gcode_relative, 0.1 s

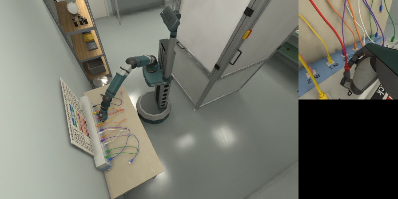R 659 453 146, 77 -14 -62, -23 85 -48, 2, tips 17 34 107, 19 57 108, 6 45 63. Base. Camera 350 1069 1283, -13 -52 -84, -97 24 1

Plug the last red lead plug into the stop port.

G91 G1 X1.4 Y-0.2 Z-0.8 A0.0 B0.0 C0.0 S0.0
M100 (thumb) 0.0 1.0 0.0
